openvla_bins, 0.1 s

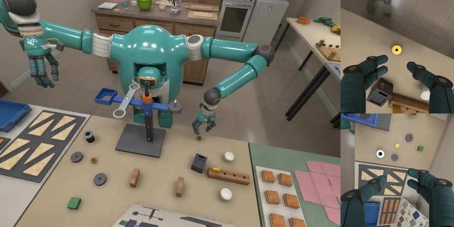R -424 -119 605, -2 82 57, 9 56 -82, 38, tips 0 -28 145, 12 27 147, -12 27 147. L 172 90 901, -4 69 73, 98 -10 15, 35, tips 0 27 145, 12 -25 147, -12 -26 146. Base. Camera 805, 4 -68 -73

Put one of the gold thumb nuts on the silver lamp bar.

128 128 128 129 128 128 79 128 128 128 128 128 128 128 128 128 128 134 136 129 126 128 72 128 128 128 128 128 128 128 128 128 128 128 128
